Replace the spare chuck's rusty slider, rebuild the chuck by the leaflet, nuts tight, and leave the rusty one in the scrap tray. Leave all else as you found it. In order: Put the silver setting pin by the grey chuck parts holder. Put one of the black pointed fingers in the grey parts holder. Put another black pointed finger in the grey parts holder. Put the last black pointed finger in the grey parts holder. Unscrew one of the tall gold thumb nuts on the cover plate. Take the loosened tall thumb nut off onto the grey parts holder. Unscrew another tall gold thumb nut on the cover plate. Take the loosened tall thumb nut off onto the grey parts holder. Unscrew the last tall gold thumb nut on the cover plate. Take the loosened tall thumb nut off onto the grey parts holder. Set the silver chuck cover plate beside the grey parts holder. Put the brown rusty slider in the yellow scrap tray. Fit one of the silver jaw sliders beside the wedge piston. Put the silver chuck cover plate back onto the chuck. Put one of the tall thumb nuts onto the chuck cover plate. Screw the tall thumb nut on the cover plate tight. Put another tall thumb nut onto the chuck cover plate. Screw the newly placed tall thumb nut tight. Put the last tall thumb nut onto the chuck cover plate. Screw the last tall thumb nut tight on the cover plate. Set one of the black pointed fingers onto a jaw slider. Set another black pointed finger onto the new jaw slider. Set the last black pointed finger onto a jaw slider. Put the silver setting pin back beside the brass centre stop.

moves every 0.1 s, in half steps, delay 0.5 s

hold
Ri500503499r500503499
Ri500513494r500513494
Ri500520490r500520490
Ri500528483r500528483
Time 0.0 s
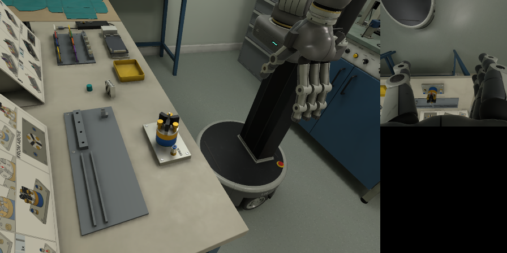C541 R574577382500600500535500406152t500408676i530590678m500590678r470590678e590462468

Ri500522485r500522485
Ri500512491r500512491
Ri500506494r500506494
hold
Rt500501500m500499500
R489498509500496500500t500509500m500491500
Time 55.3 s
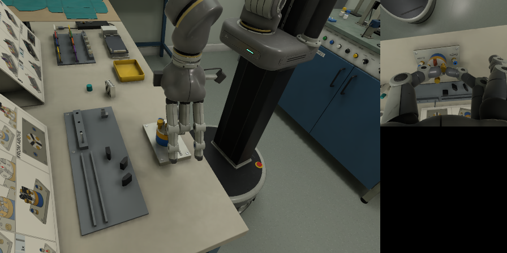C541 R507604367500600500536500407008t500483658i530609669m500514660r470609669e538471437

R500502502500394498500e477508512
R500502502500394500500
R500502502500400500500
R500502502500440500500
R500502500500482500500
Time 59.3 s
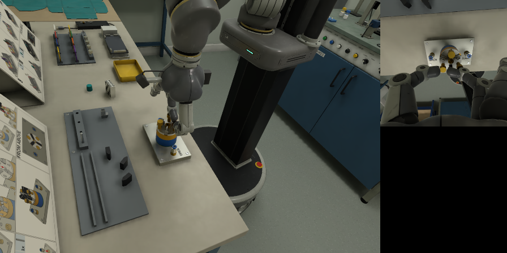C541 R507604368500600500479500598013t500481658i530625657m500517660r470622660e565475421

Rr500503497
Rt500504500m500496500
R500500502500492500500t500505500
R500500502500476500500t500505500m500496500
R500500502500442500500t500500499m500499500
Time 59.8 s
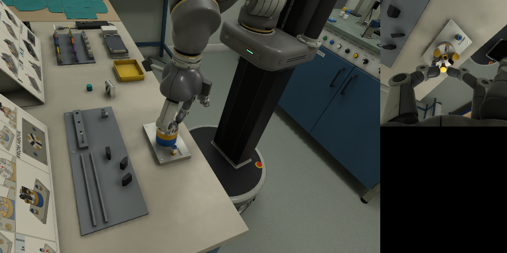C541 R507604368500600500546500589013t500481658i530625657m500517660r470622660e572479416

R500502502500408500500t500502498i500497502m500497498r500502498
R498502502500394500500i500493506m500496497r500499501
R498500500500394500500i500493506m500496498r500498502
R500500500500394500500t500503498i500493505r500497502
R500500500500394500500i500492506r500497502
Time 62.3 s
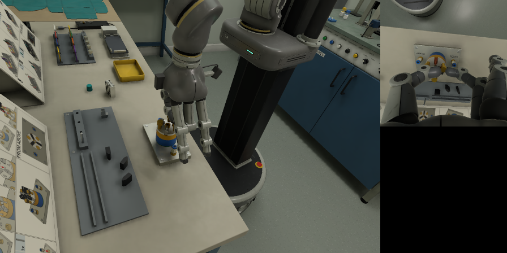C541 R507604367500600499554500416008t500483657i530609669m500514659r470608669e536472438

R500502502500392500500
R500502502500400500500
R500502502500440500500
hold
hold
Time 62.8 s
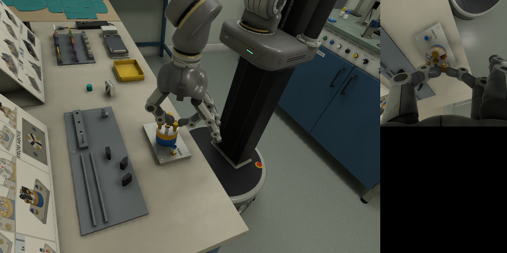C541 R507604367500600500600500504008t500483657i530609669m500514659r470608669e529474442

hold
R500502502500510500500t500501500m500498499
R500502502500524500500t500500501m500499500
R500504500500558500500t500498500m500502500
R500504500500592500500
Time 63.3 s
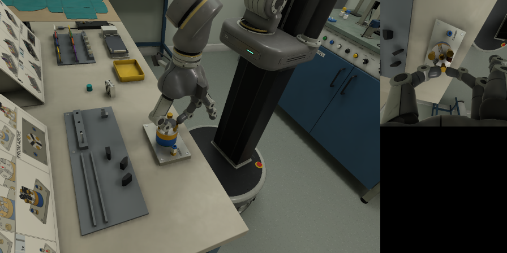C541 R507604368500600500574500567008t500483658i530609669m500514659r470608669e524475445

R500502500500608500500
R500500500500610500500
R500500500500608500500
R500500500500606500500
R500498498500606500500
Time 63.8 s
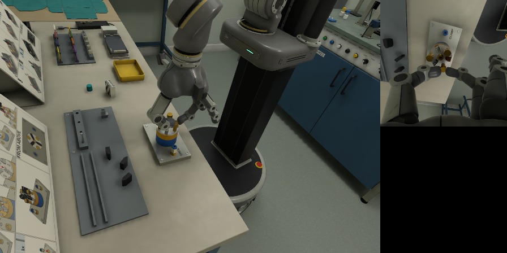C541 R507604368500600500587500549008t500483658i530609669m500514659r470608669e526475444

R498500498500606500500
R498500500500606500500
R500500500500608500500
R500500502500606500500
R500500500500606500500
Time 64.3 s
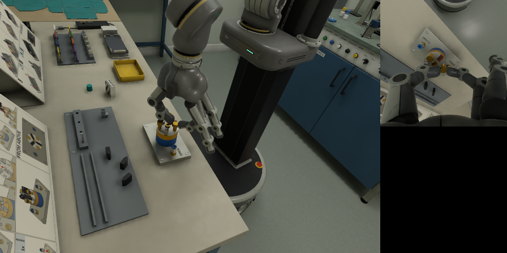C541 R507604367500600500586500449012t500481657i530609669m500516659r470608669e533472440

R500500500500606500500
R500498502500606500500
R500498502500606500500
R500500500500606500500i500504497r500505497
R500502500500606500500
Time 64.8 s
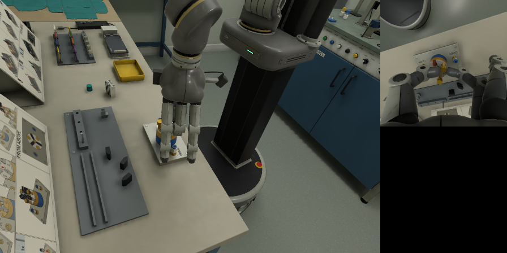C541 R507604367500600500499500400012t500481657i530609669m500516659r470608669e541472435

R500500502500606500500i500509494m500501500r500509494e535502479
R500500502500608500500i500509494r500508494
R500500500500606502500
R500500500500606502500i500505496r500505495
R500500502500606500500r500504496
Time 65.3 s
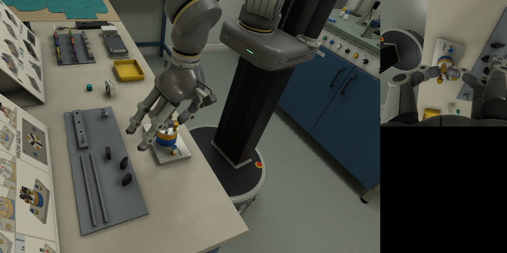C541 R507604368500600500413500450012t500481657i530609669m500516659r470609669e548471431

R500500502500606500500i500503497r500504497
R500500500500606500500i500502498r500503498
R502500500500606500500
R502500500500606502500i500505496
R500500500500606502500
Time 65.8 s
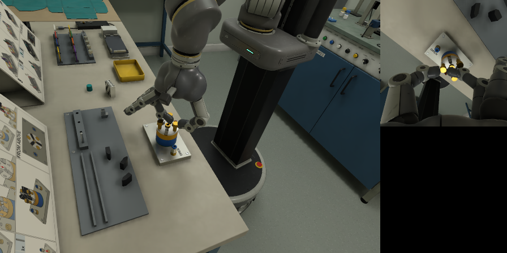C541 R507604368500600500413500550013t500481657i530620661m500517660r470620661e558473425

R500502500500598500500i500503497
R500500500500560500500r500501499
R500500500
hold
hold
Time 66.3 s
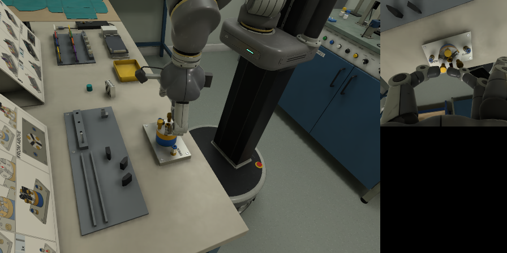C541 R507604368500600500500500600013t500481657i530622660m500517660r470624658e567476420

R500500500500490500500t500505500m500496500
R500500502500476500500
R498500502500442500500t500500501m500496500
R500500502502410500500t500500499m500499499
R500500502502394500500t500502498i500497503m500497498r500499500
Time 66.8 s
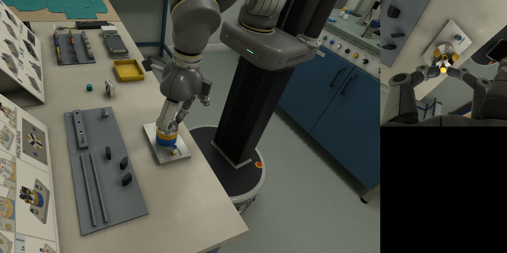C541 R507604368500600500546500589013t500481657i530624657m500517660r470623658e572478416

R498502500500392498500i500493506m500497498r500497503
R498502500500394498500t500504499m500497499r500495504
R498500500500394500500t500503499i500494505r500497502
R500500500498394500500i500494505r500497502
R500500500500394498500i500494504r500495504
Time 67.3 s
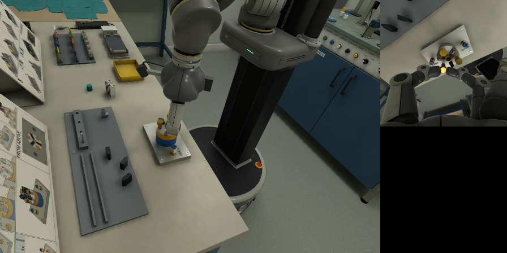C541 R507604368500600500504500600010t500482658i530625657m500515660r470623658e568476419

R498502500500394500500i500497502r500493505
R498502500500394500500
R500502500500394500500i500497502m500496498r500498501
R500502500500394498500r500498501
R500502500500394498500
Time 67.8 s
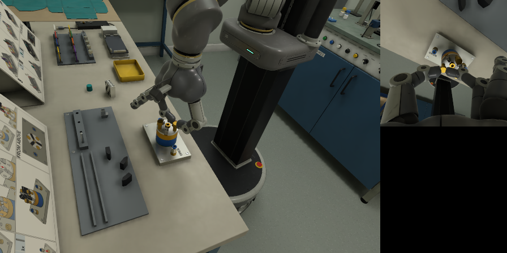C541 R507604368499600500416500554008t500483657i530617664m500514659r470617664e558472425

R500502500500394500500i500497501r500497501
R500502500500392500500
R500502500500392500500
R500502500500394500500
R502502500500394500500
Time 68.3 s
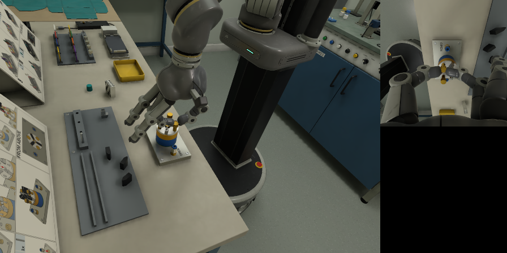C541 R507604368500600500411500454008t500483657i530611668m500514659r470610668e549471431

R502502500500394498500
R502502500502394498500
R502502502500394500500
R502502502500394500500
R500502502500394500500
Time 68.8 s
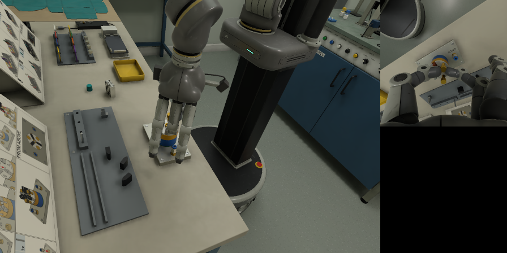C541 R507604367500600500495500400008t500483657i530608669m500514659r470607669e541471435

R500504500500394500500e479508510
R500504502500394500500
R500502502500394500500
R500502502502394500500
R500500502500402500500
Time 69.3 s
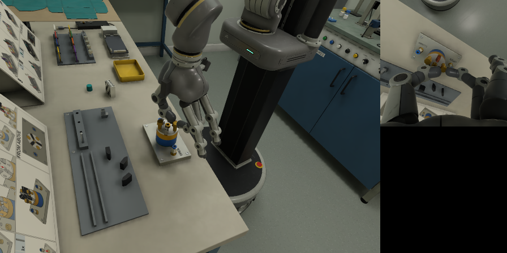C541 R507603367500600500584500446008t500483657i530608669m500514659r470607669e533472440

R500482500500442500500
R496462496
R477456482500516500500t500503499i500498502m500496499r500499501
R451462467500538498500t500504499i500496503m500495498r500497502
R430484453500552498500t500504498i500494504m500494497r500496503
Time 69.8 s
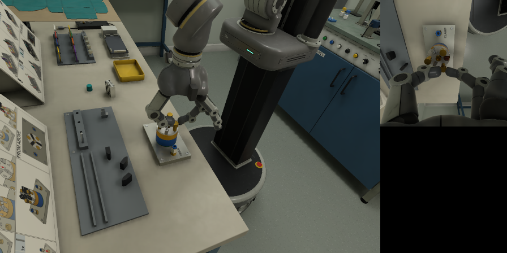C541 R507604368500600500589500545008t500483657i530608669m500514659r470607669e526474444

R418504444500562500500t500505498i500492504m500493497r500494504
R413520440500564500500i500493504r500493504
R413530440500562502500i500493503r500492504
R418544444500560502500
R424554449500556502500
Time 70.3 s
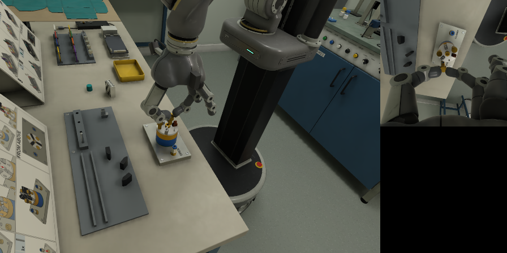C541 R502595364500600500583500556007t500483658i530607670m500514659r470607670e525475445

R439564458498546502500
R456566469498532502500i500499501r500498501
R475552486498516502500
R492536495
R500516500498500502500
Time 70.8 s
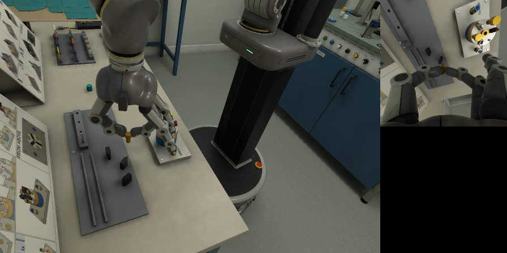C541 R478601348501600501600499499007t500484658i530596675m500514660r470597675e517493430

hold
hold
hold
hold
R500508500502500498500
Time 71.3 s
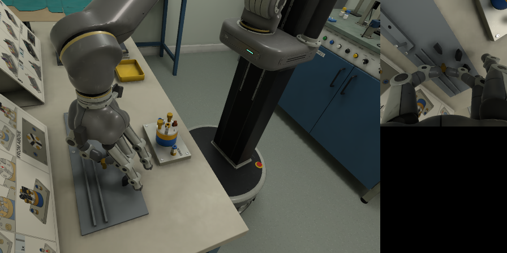C541 R468616341501600501596499474007t500484658i530595676m500514660r470595676e513510421

R500512500504500498500
R500510498504500498500
R500504500
hold
hold
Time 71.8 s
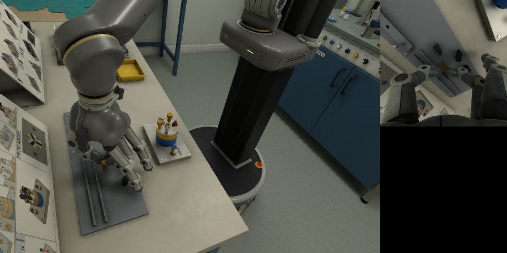C541 R468616341500600500596500474007t500484658i530595676m500514660r470595676e513509421

hold
hold
hold
Rt500502499m500496498
Rt500500499m500499500
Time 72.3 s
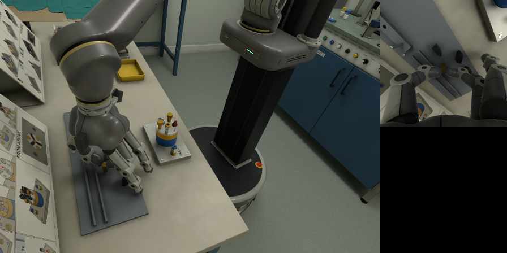C541 R468618341502600502596499474007t500484658i530595676m500514660r470595676e512512419

Rt500498500m500502500
Rt500497500m500503500
Rt500496500m500504500
Rt500497500i500510495r500510495
Ri500517491r500519490
Ri500520488r500520488
Ri500516489r500515489
Ri500513490r500510491
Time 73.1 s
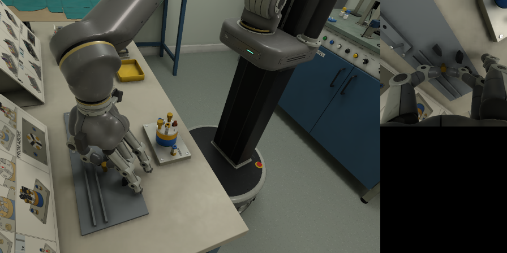C541 R468618341502600502596499474011t500482658i530595676m500516660r470595676e512512419

R500488502500504500500i500510492r500512490
R502468504500512500500
R511452511500530500500
R522446520500556500500
R526446526500574500500i500501499
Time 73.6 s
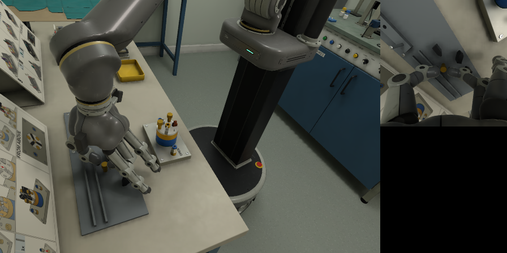C541 R468618341502600502596499474015t500480658i530616664m500518660r470613666e512512419

R526450528500582500500r500501499
R526456530500584500500
R528460530500584500500
R530462528502582500500
R528464528502582500500
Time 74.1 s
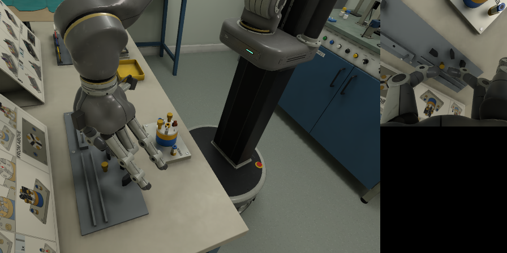C541 R471607344502600501583499444015t500479658i530624658m500518660r470624657e515504422

R526468528500584500500
R528470530500584498500
R530470530502582498500
R528474528502582500500
R528476528502584500500
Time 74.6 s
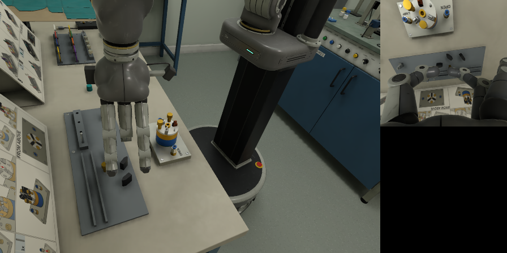C541 R479596352501600499516499401015t500479658i530625657m500518660r470624658e525487428

R528478528502584500500
R528482528502582500500
R528488528502582500500
R526492528502584500500
R526496528500584500500
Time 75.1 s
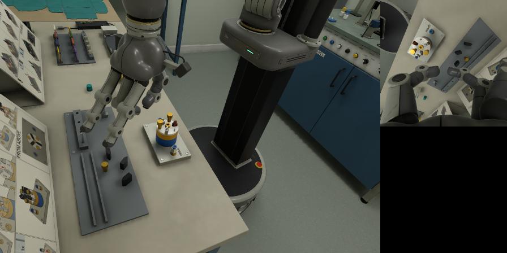C541 R487588360500600498439499421015t500479658i530625657m500518660r470623658e537475433

R528504528500582498500
R528512530502582498500
R526528528502578500500
R524548524502572500500
R519562519500556500500
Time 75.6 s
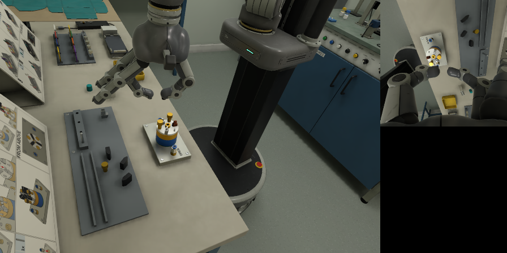C541 R494584368499600499400499490015t500479658i530625657m500518660r470623658e548468436

R511570511500534500500
R504558506500514500500
R502538502500504500500
R500520500
R500508500
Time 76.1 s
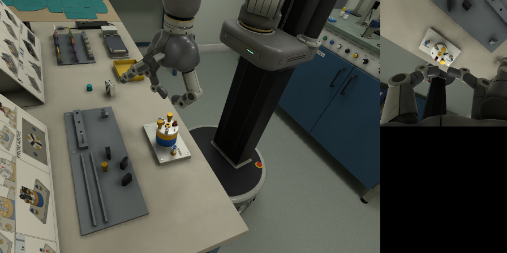C541 R501592376500600500420500560015t500479658i530625657m500518660r470623658e555466436

hold
hold
hold
hold
Rt500505500m500495500
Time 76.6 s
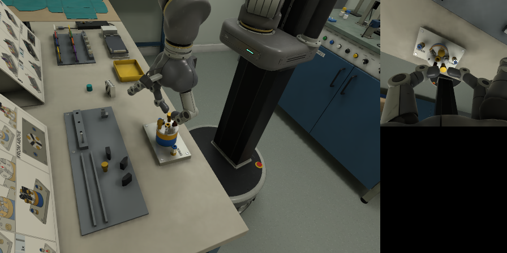C541 R502604377500600500428500569015t500479658i530625657m500518660r470623658e554470431

hold
Rt500505500
Rt500504500m500495500
Rt500501499i500499501m500496498r500500499
Rt500501498i500494505m500495497r500498502
R500502500500494500500t500503498i500493506m500494497r500497503
R500502500500486500500i500493506r500498501
R500500500500462500500i500494505r500498501
R500500500500426500500r500498502
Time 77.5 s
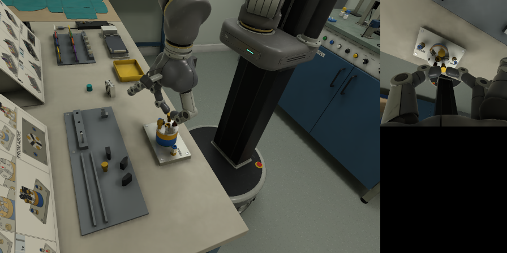C541 R503604377500600500427500569008t500483658i530625657m500515661r470623658e554470431

R500502500500402500500r500494504
R500502500500396500500
R500502500500396500500r500497502
R500502500500394498500r500499501
R502502500500394498500
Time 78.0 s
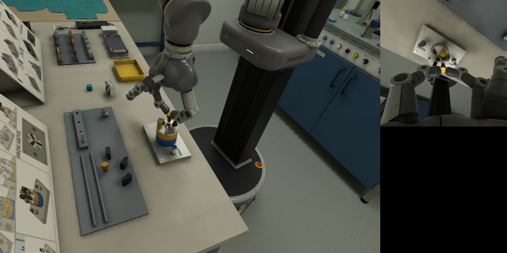C541 R502604377500600500418500557007t500483658i530617664m500514660r470618662e552470431

R502502500500396500500
R502502500500396500500
R500502500500396500500
R500502500500396500500
R500502502500396500500
